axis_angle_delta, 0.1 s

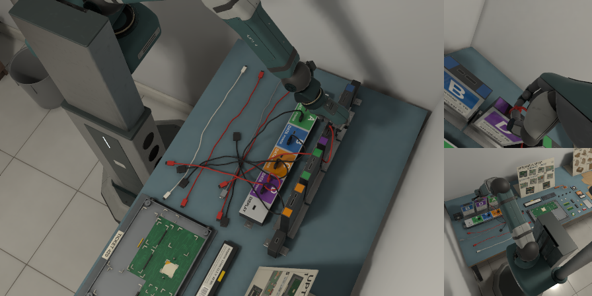R 122 -652 156, 5 0 -100, 1 -100 0, 0, tips 18 34 107, 19 53 109, 6 45 63. Base. Camera -591 -795 1431, 36 27 -89, 48 -87 -7

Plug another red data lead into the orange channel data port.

position: -0.1 0.0 0.6; rotation: -0.95 -0.27 -0.19 0.1; thumb: 0.3 2.1 -1.3; index: 0.5 -2.0 -1.7; middle: 0.0 0.0 0.0
base: 0.0 0.0 0.0
